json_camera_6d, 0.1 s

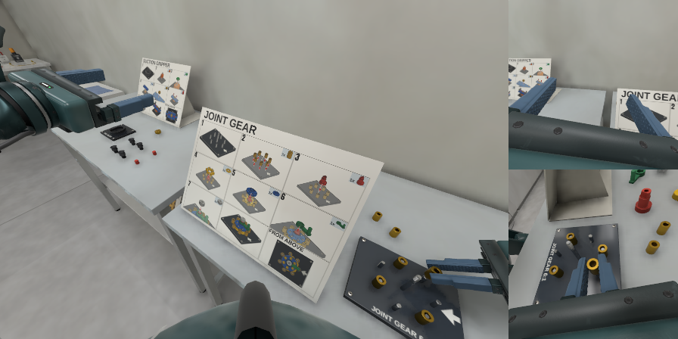R 357 200 358, -75 24 61, 39 -59 71, 17. L -254 -156 350, 38 -54 75, 88 46 -12, 110. Base. Camera 1295, 0 -77 -64
{"right": {"position": [0.357, 0.200, 0.358], "rotation": [-0.531, -0.773, -0.348, 0.390, -0.587, 0.709], "gripper": 0.017}, "left": {"position": [-0.254, -0.156, 0.350], "rotation": [0.278, -0.711, -0.646, 0.881, 0.456, -0.123], "gripper": 0.110}, "base": [0.000, 0.000, 0.000]}

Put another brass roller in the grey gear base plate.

{"right": {"position": [0.357, 0.200, 0.359], "rotation": [-0.532, -0.772, -0.347, 0.390, -0.587, 0.709], "gripper": 0.000}, "left": {"position": [-0.254, -0.156, 0.350], "rotation": [0.278, -0.711, -0.646, 0.881, 0.456, -0.123], "gripper": 0.110}, "base": [0.000, 0.000, 0.000]}
